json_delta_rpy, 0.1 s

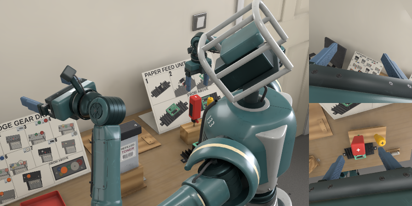R 335 -565 279, 0 0 -100, -57 -82 0, 84. L 474 295 679, 95 -30 -11, -30 -95 7, 110. Base. Camera -97 1033 1184, 32 -80 -52, -93 -37 0

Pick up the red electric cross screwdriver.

{"right": {"position": {"x": 0.2, "y": 2.0, "z": -5.2}, "rotation": {"roll": 0.0, "pitch": 0.0, "yaw": -1.0}, "grip": 0.74}}
